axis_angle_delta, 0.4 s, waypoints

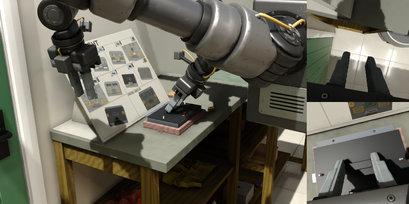R 433 3 52, 57 3 -82, 6 -100 0, 43. L 474 329 186, 2 -26 -97, -100 -5 0, 27. Base. Camera -169 944 486, 55 -76 -35, -82 -58 -3

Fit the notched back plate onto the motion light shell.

right position: 0.0 -0.1 -0.1; rotation: -0.04 1.00 -0.04 0.1; gripper: 5.4
left position: 0.0 0.0 0.0; rotation: 1.00 0.03 -0.02 0.1
base: 0.0 0.0 0.0
